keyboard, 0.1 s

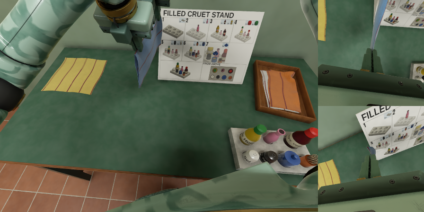R -9 226 524, 14 86 49, 97 -1 -25, 2. L -58 227 349, 11 91 41, 97 0 -25, 2. Base. Head -15 56. Camera 1325, 0 83 56, 100 0 0

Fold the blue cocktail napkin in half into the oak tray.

R> z3 L> x2 B -8 -21 -0.1
